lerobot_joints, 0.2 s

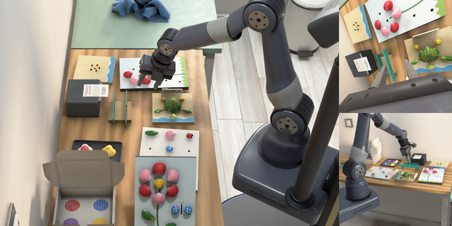R joints -7 28 94 -1 37 -115, 548 54 920, 35 3 -94, -79 -52 -31, 47. Torso joints 445. Camera -189 1253 2230, 33 -61 -72, -86 -51 4
{"j1.pos": -6.6, "j2.pos": 28.0, "j3.pos": 94.4, "j4.pos": -1.0, "j5.pos": 37.1, "j6.pos": -114.7, "grip.pos": 43, "t1.pos": 444.7}

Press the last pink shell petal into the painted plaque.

{"j1.pos": -10.7, "j2.pos": 23.7, "j3.pos": 100.4, "j4.pos": -1.2, "j5.pos": 38.2, "j6.pos": -109.1, "grip.pos": 43, "t1.pos": 444.6}
